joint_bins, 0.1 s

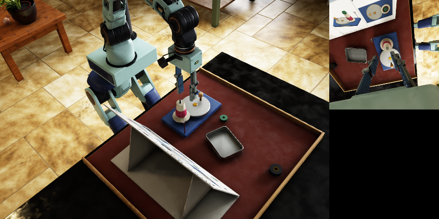R joints 15 18 9 89 -3 73 -96, 514 -66 1103, 1 1 -100, -100 -1 -1, 46. Torso joints 341. Base. Camera 1051 -626 1853, -52 44 -73, 70 71 -8

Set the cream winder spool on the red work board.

130 126 127 132 129 126 125 85 128 128 128 128
